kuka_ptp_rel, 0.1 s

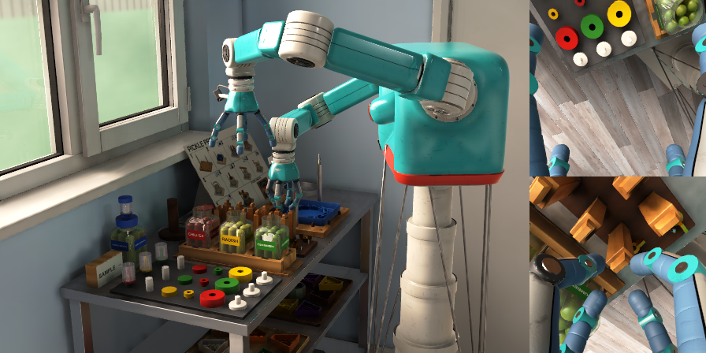R joints 53 34 -65 105 61 -93 -83, 386 -123 139, 0 -1 -100, -93 36 0, 30, tips 0 -22 123, 22 0 123, 0 21 123, -22 0 123. L joints 106 41 -92 88 -69 79 -26, 479 104 369, 0 0 -100, 0 -100 0, 126, tips 0 73 123, 73 0 123, 0 -73 123, -73 0 123. Torso joints 493. Base. Camera 346 1711 732, 5 -96 -27, -100 -5 -1

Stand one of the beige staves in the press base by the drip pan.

R: PTP_REL {A1 -0.68, A2 -0.18, A3 -0.42, A4 -0.79, A5 -0.71, A6 1.08, A7 -0.34}
R: GRIP(30.6)
